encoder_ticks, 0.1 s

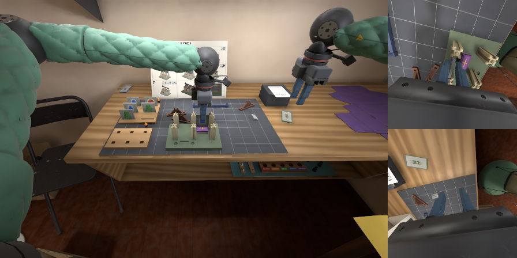R joints 104 51 -90 112 -79 97 -42, 706 -224 182, 1 0 -100, -97 -23 0, 34. L joints 108 40 -105 117 100 -81 -3, 667 99 85, 0 1 -100, -97 -22 0, 16. Torso joints 514. Camera 146 18 462, 74 17 -65, 22 -98 0
3226,2631,1028,3326,1151,3148,1576,34,3277,2506,854,3382,3189,1123,2019,16,514

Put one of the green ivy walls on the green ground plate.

3226,2632,1028,3327,1151,3148,1576,34,3296,2519,873,3378,3214,1097,2003,16,514
